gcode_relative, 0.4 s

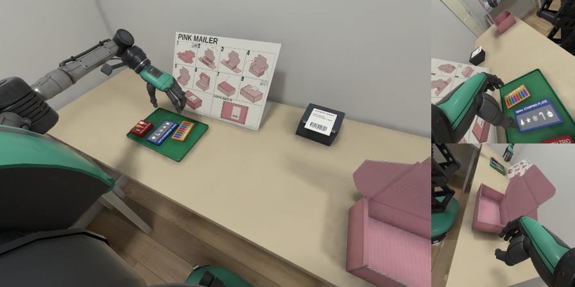R 379 -463 924, 2 7 -100, 37 93 7, 27, tips 15 26 124, 21 68 125, 4 68 125, -12 69 121, -27 71 109. L 470 490 904, 0 0 -100, -19 98 0, 85, tips 15 3 125, 21 -97 126, 4 -97 125, -13 -97 121, -28 -98 106. Base. Head 32 42. Camera 129 49 1289, 54 39 -75, 52 -85 -7

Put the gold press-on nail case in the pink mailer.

T1 G91 G1 X0.0 Y0.0 Z0.0 A0.0 B0.0 C0.0 S27.3
M100 (base) -0.7 -1.4 0.0
